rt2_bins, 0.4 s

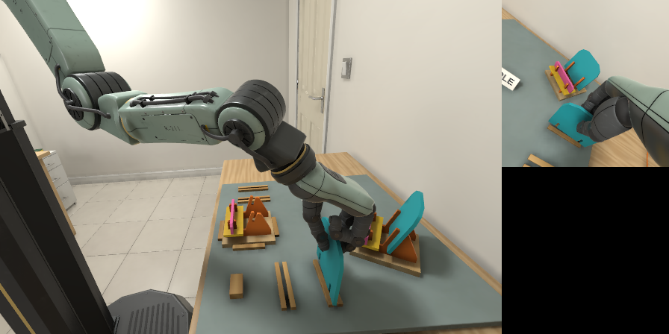R 583 -411 950, 0 0 -100, 97 -25 0, 1, tips 20 47 149, 30 67 150, 8 66 150, -13 48 73. Camera 381 -684 1241, 22 89 -41, 96 -27 -6

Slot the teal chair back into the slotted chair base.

0 119 167 150 131 144 125 255 128 128 128 128 128 128 128 128 128 128 129 126
